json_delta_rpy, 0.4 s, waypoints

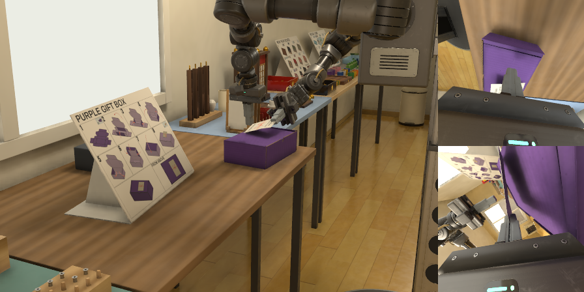R 433 -123 125, 13 96 -24, -29 -19 -94, 0. L 487 -4 145, -3 -16 -99, 98 -19 0, 0. Base. Camera -27 1624 546, 34 -90 -27, -93 -36 0

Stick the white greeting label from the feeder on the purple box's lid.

{"right": {"position": {"x": -14.6, "y": 3.1, "z": -23.9}, "rotation": {"roll": -14.2, "pitch": -7.1, "yaw": 2.9}}, "left": {"position": {"x": -7.1, "y": -95.6, "z": -9.8}, "rotation": {"roll": -2.5, "pitch": -0.5, "yaw": -0.3}}, "base": {"forward": -0.1, "left": 0.0, "turn_left": 0.0}}
